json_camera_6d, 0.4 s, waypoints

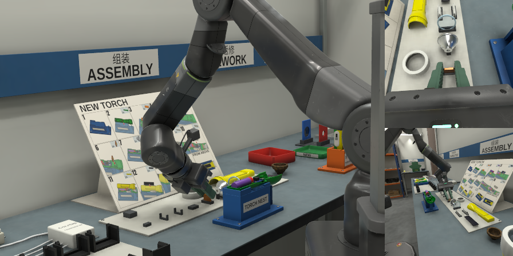R 36 164 1481, 51 54 66, 76 8 -65, 21. Base. Camera 1240, -4 -99 -16
{"arm": {"position": [0.036, 0.164, 1.481], "rotation": [0.403, -0.837, 0.371, 0.757, 0.076, -0.649], "gripper": 0.021}, "base": [0.000, 0.000, 0.000]}

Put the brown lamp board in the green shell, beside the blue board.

{"arm": {"position": [0.125, 0.086, 1.434], "rotation": [0.407, -0.835, 0.369, 0.754, 0.079, -0.652], "gripper": 0.015}, "base": [0.000, 0.000, 0.000]}
